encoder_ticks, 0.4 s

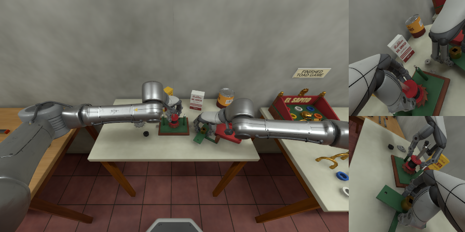R joints 53 65 -74 127 49 -41 28, 550 -144 797, 3 4 -100, 57 82 5, 37, tips 14 22 134, 26 76 136, 7 76 135, -11 47 60. L joints 62 40 -70 116 40 -68 57, 610 1 845, 0 0 -100, -82 57 0, 43, tips 14 -21 134, 26 -79 136, 7 -80 135, -11 -44 72. Torso joints 642. Base. Head 0 46. Camera 136 -1 1341, 69 0 -72, 0 -100 0
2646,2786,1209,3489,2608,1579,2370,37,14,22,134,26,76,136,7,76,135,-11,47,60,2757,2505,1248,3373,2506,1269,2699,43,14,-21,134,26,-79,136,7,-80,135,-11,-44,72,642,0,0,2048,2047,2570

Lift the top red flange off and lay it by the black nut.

2651,2789,1211,3494,2614,1576,2371,52,13,16,134,26,84,136,7,83,135,-11,46,65,2757,2505,1248,3373,2506,1269,2699,25,15,-40,130,25,-71,134,7,-72,133,-11,-44,69,642,0,0,2048,2048,2570
